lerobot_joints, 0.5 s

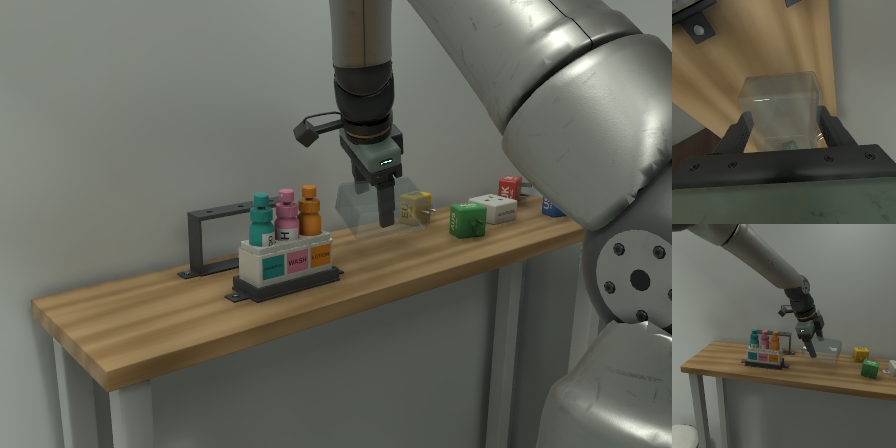R joints 3 48 -32 83 20 32 -108, 645 -318 80, 25 -34 -91, 91 -25 34, 77. Torso joints 521. Camera -118 373 343, 75 -61 -28, -63 -78 1
{"j1.pos": 3.4, "j2.pos": 48.1, "j3.pos": -32.3, "j4.pos": 83.4, "j5.pos": 19.6, "j6.pos": 32.3, "j7.pos": -108.3, "grip.pos": 70, "t1.pos": 521.3}

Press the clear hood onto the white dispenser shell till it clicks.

{"j1.pos": 7.3, "j2.pos": 37.4, "j3.pos": -24.2, "j4.pos": 100.7, "j5.pos": 36.6, "j6.pos": 4.1, "j7.pos": -91.8, "grip.pos": 67, "t1.pos": 521.3}
